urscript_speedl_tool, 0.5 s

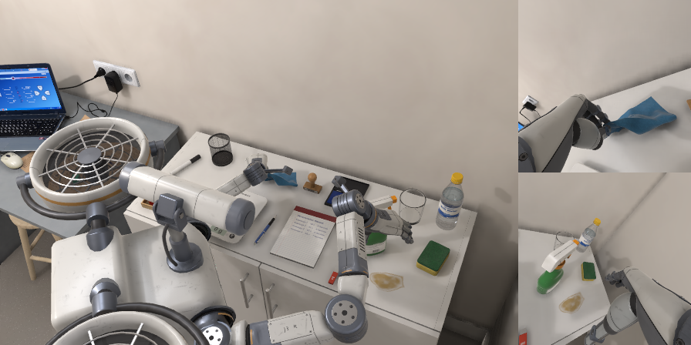R 214 1070 807, 0 100 0, 96 0 29, 96, tips 15 -12 123, 21 106 124, 4 106 125, -13 107 122, -28 104 102. L -109 1249 1253, -1 96 27, 2 27 -96, 0, tips 16 -47 121, 20 -59 126, 3 -48 122, -10 -43 56, -22 -42 51. Camera 1303, -7 70 71, 100 10 0

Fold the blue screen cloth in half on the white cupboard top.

speedl(in_tool([0.000, 0.000, 0.000, 0.00, 0.00, 0.00]), a=5) # right
rq_move(0) # right
set_thumb([0.000, 0.000, 0.000]) # right
set_index([0.000, 0.000, 0.000]) # right
set_middle([0.000, 0.000, 0.000]) # right
set_ring([0.000, 0.000, 0.000]) # right
set_little([0.000, 0.000, 0.000]) # right
speedl(in_tool([0.012, -0.073, -0.034, 0.35, 0.15, 0.40]), a=5) # left
rq_move(255) # left
set_thumb([0.000, 0.000, 0.000]) # left
set_index([0.000, 0.000, 0.000]) # left
set_middle([0.000, 0.000, 0.000]) # left
set_ring([0.000, 0.000, 0.000]) # left
set_little([0.000, 0.000, 0.000]) # left
